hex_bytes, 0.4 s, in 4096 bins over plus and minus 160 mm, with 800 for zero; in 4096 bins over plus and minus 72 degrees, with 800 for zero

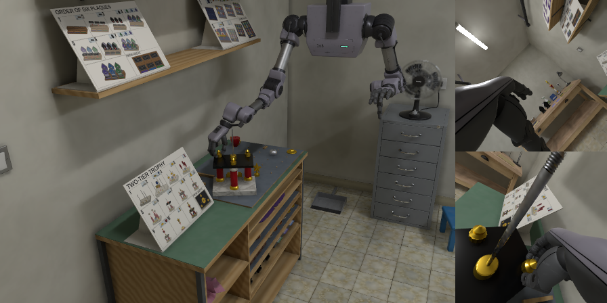R -76 796 1896, 1 100 1, -82 1 -57, 24, tips 15 28 124, 22 67 125, 5 65 125, -11 40 64, -27 38 58. L 617 548 1736, -31 65 -69, 48 73 48, 96, tips 15 12 123, 26 -105 124, 5 -106 125, -16 -106 122, -40 -102 103. Base. Camera 975, -2 38 92, 100 4 0

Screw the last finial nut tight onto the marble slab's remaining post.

7FF7EC8058057F2326C307FA7F48028027DE800800800800800800818800800819800800800800800800000800800800800800800800800800800800800800800800800800800
